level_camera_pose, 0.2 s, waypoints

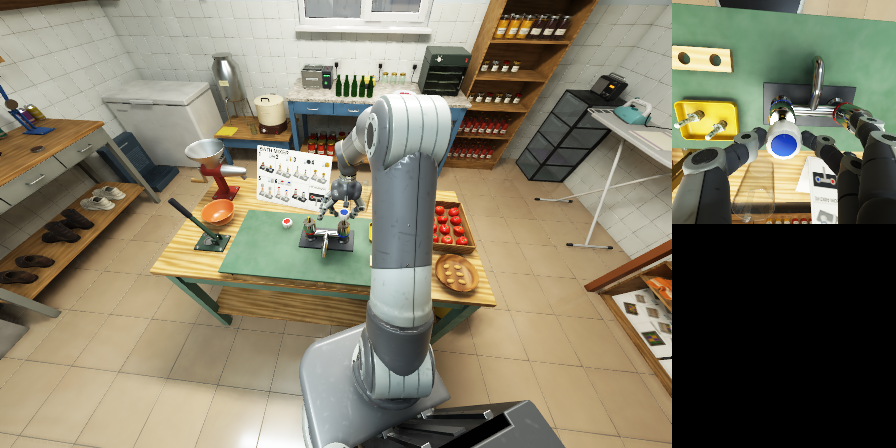R 33 661 632, -4 100 1, -99 -4 10, 41, tips 0 -34 176, 30 94 176, 0 31 178, -30 95 176. Base. Head -19 49. Camera 897, 0 75 66, 100 0 0
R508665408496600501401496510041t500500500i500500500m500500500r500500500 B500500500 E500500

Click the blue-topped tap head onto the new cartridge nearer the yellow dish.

R508667407496600501401496510026t500524492i500504498m500465486r500503499
